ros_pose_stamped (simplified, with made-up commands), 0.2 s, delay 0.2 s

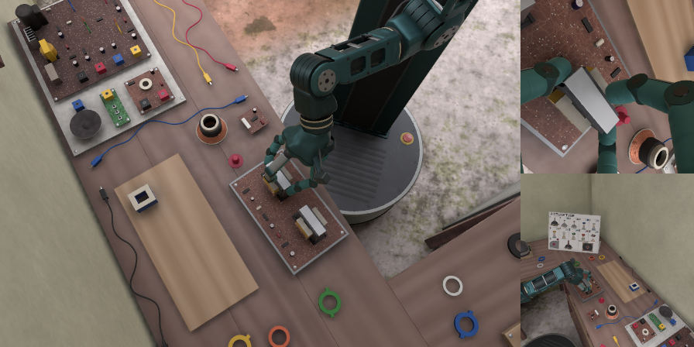R 390 -179 92, 52 -38 -76, -20 -92 33, 47, tips 0 -43 152, 7 4 142, -39 22 152. Base. Camera 652 -122 933, -30 -10 -95, -31 95 0
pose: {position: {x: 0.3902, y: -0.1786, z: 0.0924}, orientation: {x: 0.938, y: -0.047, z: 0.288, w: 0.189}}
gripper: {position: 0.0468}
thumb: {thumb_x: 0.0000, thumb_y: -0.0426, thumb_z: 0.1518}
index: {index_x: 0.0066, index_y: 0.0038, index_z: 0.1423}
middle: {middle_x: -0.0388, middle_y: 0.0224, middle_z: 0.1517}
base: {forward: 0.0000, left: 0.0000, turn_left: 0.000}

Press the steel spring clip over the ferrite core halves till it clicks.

pose: {position: {x: 0.3903, y: -0.1786, z: 0.0961}, orientation: {x: 0.938, y: -0.048, z: 0.287, w: 0.189}}
gripper: {position: 0.0318}
thumb: {thumb_x: 0.0000, thumb_y: -0.0277, thumb_z: 0.1489}
index: {index_x: 0.0069, index_y: 0.0037, index_z: 0.1419}
middle: {middle_x: -0.0199, middle_y: 0.0115, middle_z: 0.1470}
